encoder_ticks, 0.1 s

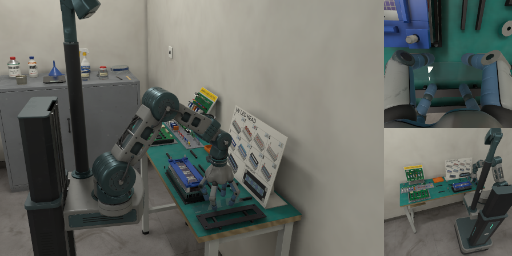R joints 87 -105 30 101 1 45 53, 465 -35 32, 5 1 -100, 82 -58 4, 78, tips 0 -49 158, 48 0 157, 0 48 158, -48 0 158. Torso joints 537. Base. Camera 92 -1200 792, 20 91 -36, 98 -20 3
3033,851,2395,3201,2054,2560,2656,78,0,-49,158,48,0,157,0,48,158,-48,0,158,537,0,0,2048

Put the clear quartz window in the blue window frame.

3032,852,2407,3206,2053,2541,2656,79,0,-48,157,48,0,158,0,49,158,-49,0,158,537,0,0,2048
